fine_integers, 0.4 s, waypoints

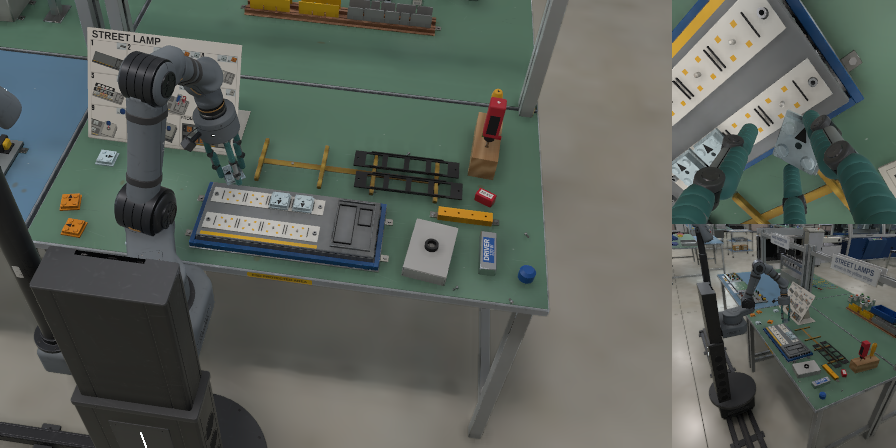R 487 -58 114, 1 -17 -99, -8 98 -17, 51. Base. Camera -782 -449 1453, 65 6 -76, 14 -99 3
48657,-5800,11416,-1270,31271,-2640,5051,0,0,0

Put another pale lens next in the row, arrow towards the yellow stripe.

47562,-10121,11319,-10244,30403,-4914,4489,0,1,0
